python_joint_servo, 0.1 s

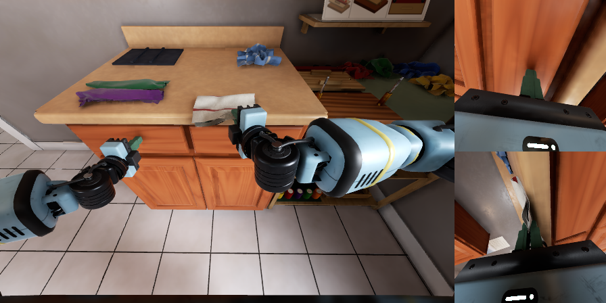R joints 125 29 -98 125 3 -79 7, 586 -24 912, 95 27 -18, -18 0 -98, 4. L joints 102 67 -94 123 -19 -57 12, 607 307 793, 98 -1 -20, 20 0 98, 0. Torso joints 259. Base. Head 0 49. Camera 236 0 1157, 66 0 -75, 0 -100 0
right.servo_j([2.182, 0.504, -1.712, 2.183, 0.060, -1.387, 0.131])
right.gripper.move(0.004)
left.servo_j([1.788, 1.170, -1.640, 2.150, -0.323, -1.003, 0.203])
left.gripper.move(0.000)
torso.move(0.259)
base.move(0.000, 0.000, 0.000)
head.move(0.001, 0.848)

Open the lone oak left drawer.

right.gripper.move(0.006)
left.servo_j([1.791, 1.161, -1.636, 2.133, -0.317, -0.994, 0.200])
head.move(0.003, 0.848)
